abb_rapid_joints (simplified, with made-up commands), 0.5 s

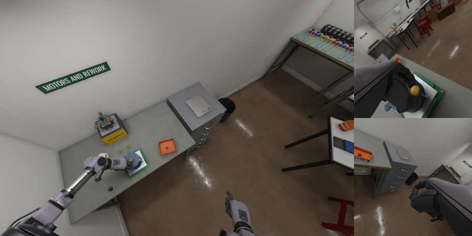R joints -44 -7 134 -2 -53 -7, 231 -251 246, 0 0 -100, 100 0 0, 0, tips 32 78 94, 26 110 121, 5 41 64, -11 37 59, -27 36 54. L joints -27 38 92 78 -52 -81, 235 399 105, -1 1 -100, -49 87 1, 32, tips 15 -24 124, 23 -71 126, 5 -70 126, -11 -41 63, -27 -38 57. Torso joints 702. Base. Camera 223 21 1019, 47 16 -87, 31 -95 0
T_ROB_R: MoveAbsJ [-43.8,-7.4,133.8,-1.6,-53.1,-6.6], v10, fine, tool0;
T_ROB_R: g_MoveTo 0.0;
T_ROB_R: Set_thumb [32.5,78.2,94.3];
T_ROB_R: Set_index [26.4,109.7,121.3];
T_ROB_R: Set_middle [5.0,40.6,63.9];
T_ROB_R: Set_ring [-11.2,37.4,58.7];
T_ROB_R: Set_little [-26.9,36.3,54.3];
T_ROB_L: MoveAbsJ [-26.9,38.4,92.4,78.0,-52.3,-81.0], v10, fine, tool0;
T_ROB_L: g_MoveTo 31.7;
T_ROB_L: Set_thumb [15.1,-23.8,123.9];
T_ROB_L: Set_index [22.6,-70.9,125.7];
T_ROB_L: Set_middle [5.0,-70.3,125.7];
T_ROB_L: Set_ring [-11.5,-41.1,62.7];
T_ROB_L: Set_little [-27.2,-38.1,57.3];
Set_torso [702.1];
Set_base [0.0,0.0,0.0];

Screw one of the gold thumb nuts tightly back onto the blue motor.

T_ROB_R: MoveAbsJ [-43.8,-7.5,133.7,-1.7,-53.0,-6.7], v10, fine, tool0;
T_ROB_R: Set_index [26.8,109.8,121.3];
T_ROB_R: Set_middle [5.0,40.1,64.1];
T_ROB_R: Set_ring [-11.1,37.9,58.4];
T_ROB_R: Set_little [-26.6,36.3,54.2];
T_ROB_L: MoveAbsJ [-37.2,25.8,98.9,28.9,-24.3,-8.1], v400, fine, tool0;
T_ROB_L: g_MoveTo 31.5;
T_ROB_L: Set_thumb [15.2,-23.6,124.0];
T_ROB_L: Set_index [22.5,-70.6,125.6];
T_ROB_L: Set_middle [5.0,-70.5,125.4];
T_ROB_L: Set_ring [-11.6,-40.7,65.6];
T_ROB_L: Set_little [-27.2,-37.3,59.5];
Set_base [-0.1,0.0,0.0];
